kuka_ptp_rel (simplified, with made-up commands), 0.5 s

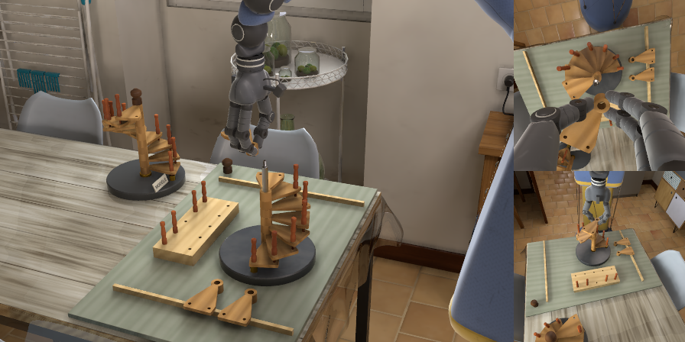R joints 123 20 -115 106 -69 26 84, 720 -15 1069, 1 0 -100, -1 100 0, 15, tips 0 -19 176, 15 19 177, -15 18 177. Torso joints 650. Base. Camera -166 1087 1735, 55 -69 -46, -79 -61 -3

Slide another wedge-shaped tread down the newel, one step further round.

PTP_REL {A1 -1.06, A2 2.15, A3 -0.11, A4 4.62, A5 1.67, A6 -3.70, A7 4.67}
GRIP(0.1)
SET_base({forward 0.1, left 0.1, turn_left 0.05})
